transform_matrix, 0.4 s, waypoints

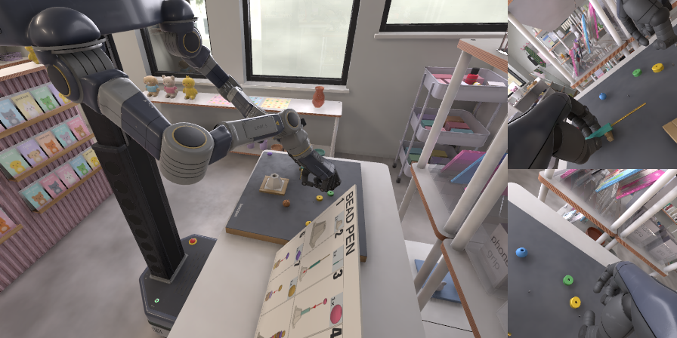R 598 -19 73, -1 -1 -100, 100 -8 -1, 17, tips 17 25 106, 17 70 107, 6 44 75, -10 40 66, -21 39 60. L 530 154 47, 35 -1 -94, -94 0 -35, 5, tips 13 -36 124, 21 -56 125, 3 -56 124, -11 -43 56, -22 -42 51. Base. Camera 602 -642 577, -26 78 -58, 96 29 -4
right matrix: 0.078 0.997 -0.012 0.598 0.997 -0.078 -0.007 -0.019 -0.008 -0.011 -1.000 0.073; gripper: 0.017; thumb: 0.017 0.025 0.106; index: 0.017 0.070 0.107; middle: 0.006 0.044 0.075; ring: -0.010 0.040 0.066; little: -0.021 0.039 0.060
left matrix: -0.006 -0.938 0.347 0.530 -1.000 0.004 -0.005 0.154 0.004 -0.347 -0.938 0.047; gripper: 0.005; thumb: 0.013 -0.036 0.124; index: 0.021 -0.056 0.125; middle: 0.003 -0.056 0.124; ring: -0.011 -0.043 0.056; little: -0.022 -0.042 0.051
base: 0.000 0.000 0.000

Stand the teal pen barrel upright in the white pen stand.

right matrix: 0.079 0.997 -0.006 0.603 0.997 -0.079 -0.003 -0.009 -0.003 -0.006 -1.000 0.053; index: 0.017 0.069 0.107; middle: 0.007 0.043 0.075; ring: -0.010 0.040 0.065
left matrix: 0.000 -0.940 0.342 0.529 -1.000 0.000 0.000 0.155 0.000 -0.342 -0.940 0.046; gripper: 0.000; thumb: 0.018 -0.077 0.100; index: 0.019 -0.034 0.115; middle: 0.005 -0.039 0.115
base: 0.000 0.001 0.001
